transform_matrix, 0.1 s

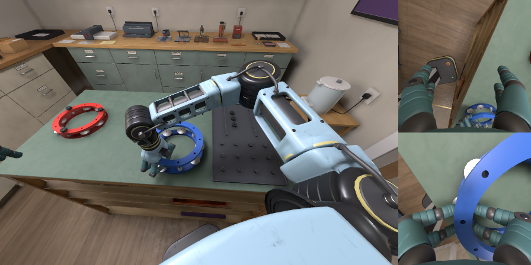R 400 -16 43, 2 -4 -100, 61 -79 5, 19, tips 19 -17 107, 19 19 108, -19 18 108, -19 -17 107. L 437 343 199, 0 0 -100, 98 -21 0, 112, tips 19 66 131, 19 -66 131, -19 -66 131, -19 66 131. Base. Head -26 49. Camera 124 -33 496, 59 -29 -76, -44 -90 0
right matrix: 0.788 0.615 0.021 0.400 0.615 -0.787 -0.042 -0.016 -0.009 0.046 -0.999 0.043; gripper: 0.019; thumb: 0.019 -0.017 0.107; index: 0.019 0.019 0.108; middle: -0.019 0.018 0.108; ring: -0.019 -0.017 0.107
left matrix: 0.214 0.977 0.000 0.437 0.977 -0.214 0.000 0.343 0.000 0.000 -1.000 0.199; gripper: 0.112; thumb: 0.019 0.066 0.131; index: 0.019 -0.066 0.131; middle: -0.019 -0.066 0.131; ring: -0.019 0.066 0.131
base: 0.000 0.000 0.000
head: -0.460 0.856

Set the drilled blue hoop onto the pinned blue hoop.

right matrix: 0.788 0.615 0.023 0.400 0.615 -0.787 -0.045 -0.017 -0.009 0.049 -0.999 0.041; gripper: 0.004; thumb: 0.019 -0.005 0.099; index: 0.019 -0.002 0.090; middle: -0.019 -0.003 0.089; ring: -0.019 0.003 0.091
